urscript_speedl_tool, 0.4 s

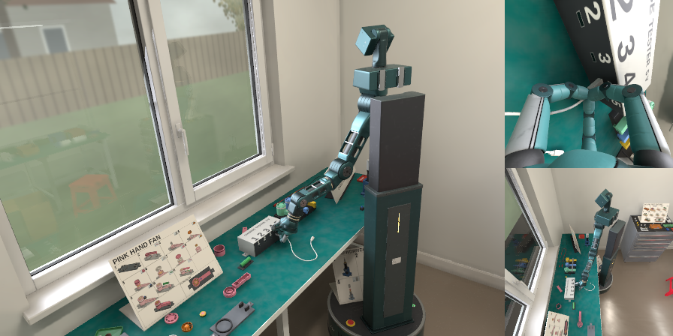R 45 998 1563, -37 79 49, 17 -46 87, 0, tips 0 -9 137, 5 3 135, -9 5 137. Base. Camera 1803, -4 37 93, 100 10 0

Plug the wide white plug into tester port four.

speedl(in_tool([0.000, 0.000, 0.000, 0.00, 0.00, 0.00]), a=5)
rq_move(255)
set_thumb([0.000, 0.000, 0.000])
set_index([0.000, 0.000, 0.000])
set_middle([0.000, 0.000, 0.000])
set_base([0.000, 0.000, 0.000])
